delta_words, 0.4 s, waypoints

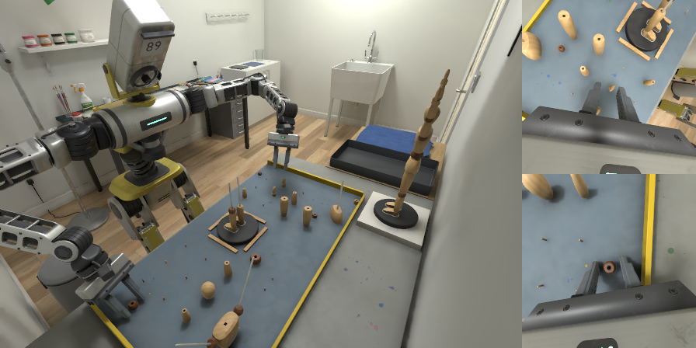R -330 617 350, 47 87 -18, -35 0 -94, 38. L 65 500 807, -13 87 -48, -96 0 27, 29. Base. Camera 643, -1 55 83, 100 2 0

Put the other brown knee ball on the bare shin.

R up 4 close 38 L right 0 B500500500
